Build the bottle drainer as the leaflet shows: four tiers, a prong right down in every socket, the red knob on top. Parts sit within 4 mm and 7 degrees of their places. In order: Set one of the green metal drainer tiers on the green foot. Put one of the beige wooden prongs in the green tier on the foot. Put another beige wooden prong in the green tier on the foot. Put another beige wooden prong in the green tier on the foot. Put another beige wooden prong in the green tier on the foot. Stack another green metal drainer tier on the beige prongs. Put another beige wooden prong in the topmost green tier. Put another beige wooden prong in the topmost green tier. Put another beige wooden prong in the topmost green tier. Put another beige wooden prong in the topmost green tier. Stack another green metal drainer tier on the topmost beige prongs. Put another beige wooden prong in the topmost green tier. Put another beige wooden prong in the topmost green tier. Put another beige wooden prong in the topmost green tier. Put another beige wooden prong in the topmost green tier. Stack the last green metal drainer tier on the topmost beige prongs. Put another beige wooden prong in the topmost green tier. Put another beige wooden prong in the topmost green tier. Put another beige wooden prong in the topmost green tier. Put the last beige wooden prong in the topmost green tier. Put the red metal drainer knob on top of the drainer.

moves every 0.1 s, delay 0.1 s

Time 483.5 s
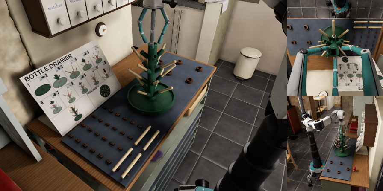C543 R504598439499600498410499456051t500468700i528516700m472516700e584527486

R481471440501520500500
R478487431500523500500e455474472
R478506428500523500500e451480469
R478526429500522500500e449490468
R479541432500520500500e449501468
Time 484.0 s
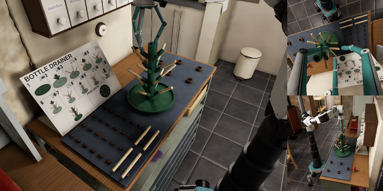C543 R496591415499600500401499484051t500468700i528516700m472516700e567515475

R480552437499518500500e450510468
R482558441499516501500e452516468
R484562444499515501500e453522467
R484564446499514501500e454527465
R484566447499514501500e456531463
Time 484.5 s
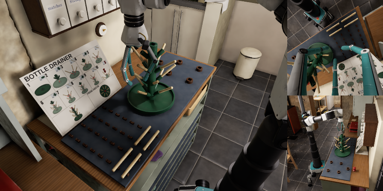C543 R487613390500600501400500509051t500468700i528516700m472516700e545517460

R484566448499515501500e458534460
R485566448500515501500e460537457
R484565447500516501500e463540455
R484564446500518501500e466544452
R484562447499519501500e471545452
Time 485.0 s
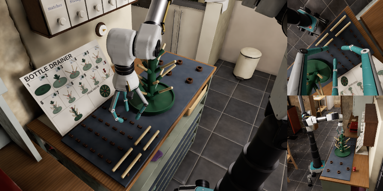C543 R481641369500600501405500530051t500468700i528516700m472516700e527531441

R485559450499520501500e476543452
R487552456500518501500
R490542466500514502500
R494532477500509501500
R497522488499505501500
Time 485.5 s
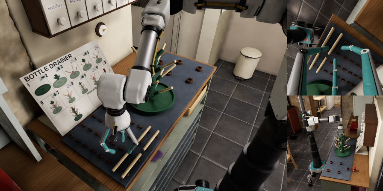C543 R475663350500600501415500553051t500468700i528516700m472516700e517547421

R499514494
R500507498500501501500
hold
hold
hold
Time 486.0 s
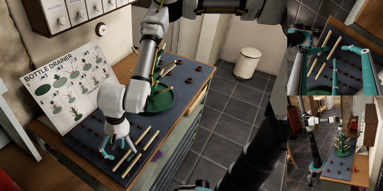C543 R474668349500600501417500555051t500468700i528516700m472516700e516553418

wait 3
R501505498t500506500i496498500m504497500
R502511497499500500500
R502517497t500505500i496498500m504497500
R502519498t500504499i496498499m504498499
R502516499t500510497i489493497m511494497
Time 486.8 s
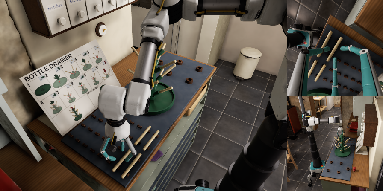C543 R474671348500600500417500555041t500474700i524514699m476514699e516555418

R501510499t500499500i499499500m501500500
R500504499t500496501
hold
R501500499
hold
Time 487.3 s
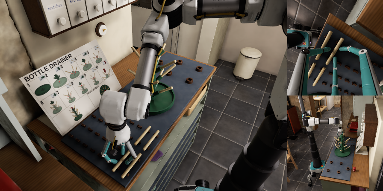C543 R474676348500600500417500555037t500475699i521512699m479513699e516558417

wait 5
Rt500506501i494497500m506496500
hold
R501500499t500507500
Rt500508499i498499500e499499498
Rt500508499
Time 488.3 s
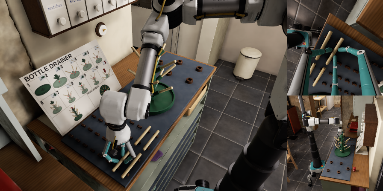C543 R474676348500600500417500555023t500482700i516509699m484509699e516558417

hold
Rt500505500
Rt500507499m501499500
Rt500508499i499498501m501498501
Rt500509498
Rt500509497i498496500m502496500
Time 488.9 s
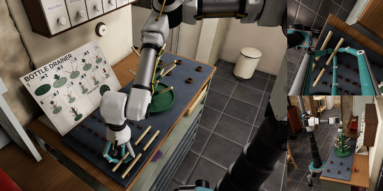C543 R475676348500600499417500555019t500488700i516510700m484510700e516557416

R500499500
hold
hold
R500492501500499500500
R500483502500497500500
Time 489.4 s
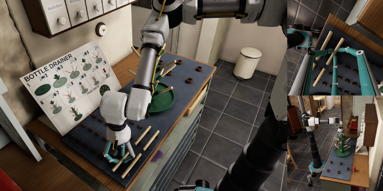C543 R475676348500600499417500555018t500489700i515509700m485510700e516557417

R502473507499492501500
R504467513497485501500
R507462521495476501500e510472536
R507458529494469501500
R508456534493464501500
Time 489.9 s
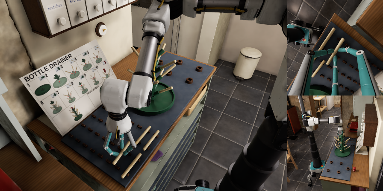C543 R475666352499600497410500543018t500489700i515510701m485510701e518551424

R509455537493461500500
R509456539492460499500
R509457540492459498500
R508457540492459497500e524486537
R508457541493459496500
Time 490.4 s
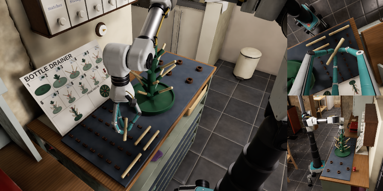C543 R478649367503599486401502490018t500489700i515510701m485510701e527541445

R507457541494459495500
R508457542494459495500
R508456542495460494500
R509456543495460493500e510490510
R509455544496460493500e506488505
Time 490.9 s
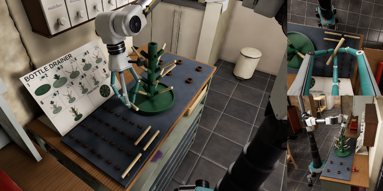C543 R482631384518597483422503437018t500489700i515510701m485510701e536537456

R508455544497460492500e505487502
R509455544498460492500e503488500
R509456544499461492500e501488498
R510457544500461492500e501488498
R510459545501461492500e502480496
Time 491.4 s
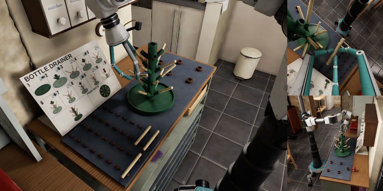C543 R486613404535593493468505405018t500489700i515510701m485510701e538531457

R511461544501460492500e503470493
R511462544502460492500e505458489
R512465543503459492500e508452487
R512468543504459492500e512455490
R512473542505458492500e515460493
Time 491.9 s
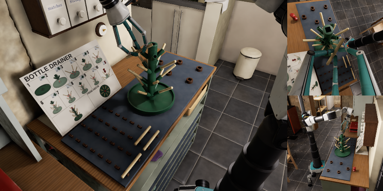C543 R491597424543589516524506403018t500489700i515510701m485510701e540518455

R513477540506458493500e518471502
R513483538507457494500e522481511
R514487537507457494500e526491520
R514492536508457495500e529497525
R514496535508457496500e534501530
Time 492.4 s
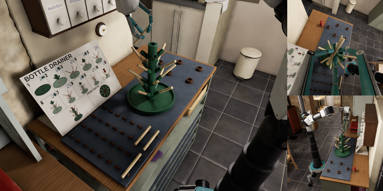C543 R495588444531583546575508435018t500489700i515510701m485510701e548506456

R514501533509457497500e539505534
R515505531509457498500e543513538
R515510528509459499500e546523542
R514513525508461500500
R512516519507467500500
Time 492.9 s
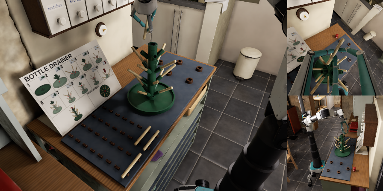C543 R498588460499575566599509491018t500489700i515510701m485510701e564508470

R510516513505474500500e538533530
R507515505504482501500e527530522
R504513500502489501500e518526516
R502508498e510516509
Re505510505
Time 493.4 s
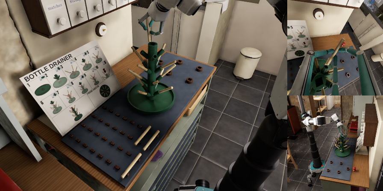C543 R500595466475570567596509527018t500489700i515510701m485510701e577520482

hold
hold
hold
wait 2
R501500497499500500500
R501501495498500500500
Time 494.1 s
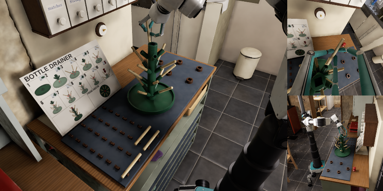C543 R500596465474570566595509529018t500489700i515510701m485510701e578522483

R501502494
R502503493
R502505492
R502507490
R503508489
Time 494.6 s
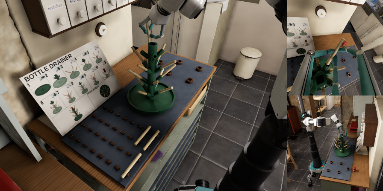C543 R500598463474571565595509528018t500489700i515510701m485510701e577522482

R503508489
R503508489
R503508489
R502507490
R502505492
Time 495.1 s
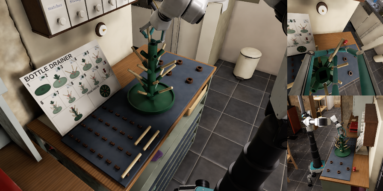C543 R501602460474571565595509529018t500490700i515510701m485510701e573523481

hold
R502501496
hold
hold
hold
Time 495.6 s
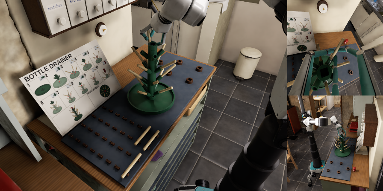C543 R501603458474571565595509529018t500490700i515510701m485510701e572523481

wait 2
Rt500499500i500499500m500499500
R501497498t500501500i500499500m501500500
R501491498t500499500i501500500m499500500
R501483495499502499500t500499500i502501500m498501500
R500473486496505499500t500498500i503501500m497501500
R498467474492509498500t500498500i503502500m497501500e493475488
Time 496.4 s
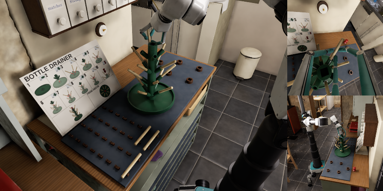C543 R501601458474572565595509528021t500487700i516511701m484511701e572522480

R495469457487515497500t500490499i506503499m494503499
R493475442483519496500t500488499i506503499m494503499
R492490430481522496500i503501499m497501499
R491505424480522497500t500497500i500499500m500499500e459490468
R492522425481521498500e460501472
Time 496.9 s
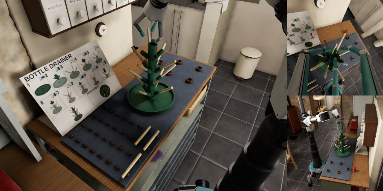C543 R500592441489583555599509507040t500475699i523514700m477514700e562512471

R493535428482519499500i499499500m501499500e462510475
R494545433483517500500e465519480
R495553437484516501500e468526483
R496559442485515502500e471533487
R496564447486514502500e474538490
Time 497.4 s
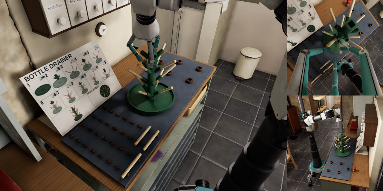C543 R498607410503594534597505478038t500475700i522513700m478513700e545515459

R497567451486514503500e477543492
R497570455487514504500e481546495
R498573459487513504500e484550496
R498575462487512504500e487551496
R499574467488511504500
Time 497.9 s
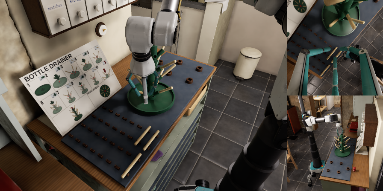C543 R496635389505599515591502458038t500475700i522513700m478513700e535532453

R499569472490510505500
R501558480492508504500
R501545486494506503500
R501531491
R500519495498502502500
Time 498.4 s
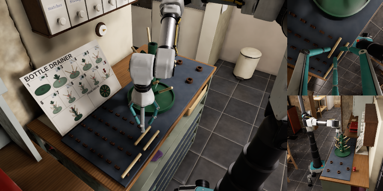C543 R496662378502600501584499446038t500475700i522513700m478513700e531551451

R500510497
hold
hold
R501499499
hold
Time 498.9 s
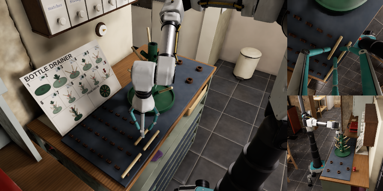C543 R495668377500600500583500445038t500475700i522513700m478513700e531555451

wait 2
R501505499
R501512500501499500500
R502519500
R501521500
R501517500
R501511500
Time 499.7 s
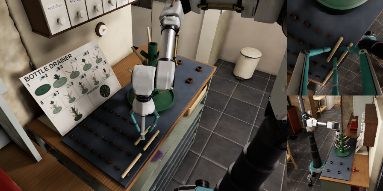C543 R496673377500600500584500445038t500475700i522513700m478513700e531558450

hold
hold
hold
hold
Rt500506501i493496500m507496500
hold
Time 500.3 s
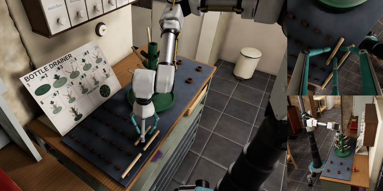C543 R496676377500600500584500445037t500475700i522513700m478513700e531560450

Rt500507501
Rt500509500
Rt500508499
hold
Rt500505498m500499499
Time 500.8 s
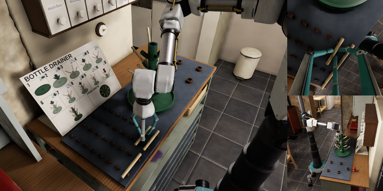C543 R496676377500600500584500445020t500487700i515509700m485510700e531560450

Rt500506498i499498499m500498499
Rt500507498m500497499
Rt500508498i499496499m500496499
Ri500495499m500495499
Rt500507497i500494498m500494499
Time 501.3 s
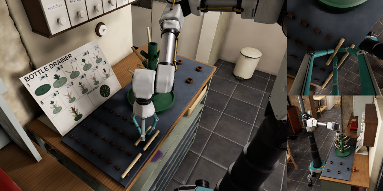C543 R496676377500600500584500445019t500489700i515510699m484510699e531560450

hold
hold
R501493499e500493501
R501485499
R503473502501502500500
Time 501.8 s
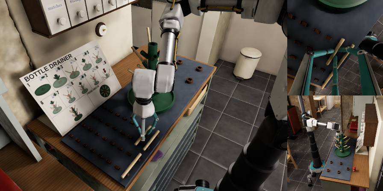C543 R496675378500600500584500445019t500489699i515509698m484509699e531560450

R505463506503503499500
R509451513506506497500
R512441519508508496500
R515435526510510495500e509454510
R518431530512512494500e512450511
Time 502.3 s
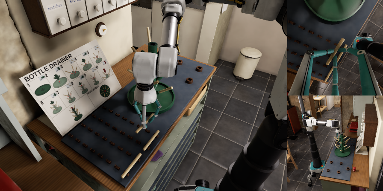C543 R498658383503600506580502440019t500489699i515509698m484509699e532549453

R520430534513512493500e514451510
R521431537513513492500e518454512
R522433540513513492500e521458513
R524436543512513491500e523460512
R525438545512513490500
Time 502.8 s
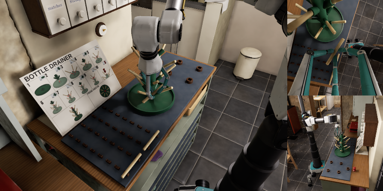C543 R507630399513597521568507427019t500489699i515509698m484509699e539530458

R526441548512513490500
R527444550512514489500
R528448553512514488500
R529453556513515486500e528476512
R529458557513516484500e525473506
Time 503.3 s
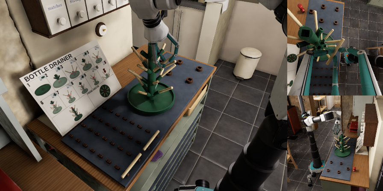C543 R518607421531590532554510417019t500489699i515509698m484509699e550517465

R527466555513516483500e519478503
R523475551511516482500e512490504
R514487541510514484500
R506497531508512486500
R499504517
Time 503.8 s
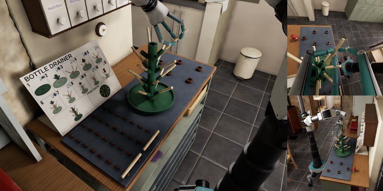C543 R529595442557574535538513408019t500489699i515509698m484509699e558510467

R496506507503504495500
R497504501
hold
hold
hold
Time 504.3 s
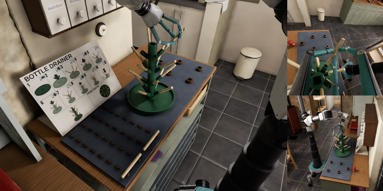C543 R528596446564569534534514407019t500489699i515509698m484509699e555512466

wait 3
R500501498499499501500
R499502498499499502500
R497504498
R496504498
R495505497
R493506497
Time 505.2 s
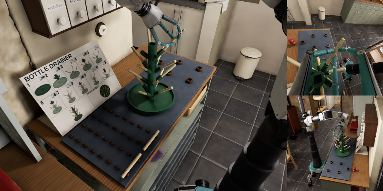C543 R527598446562570534535514407019t500489699i515509698m484509699e554513466

R492508496
R491509496
R492509496
R492508497
R494506497
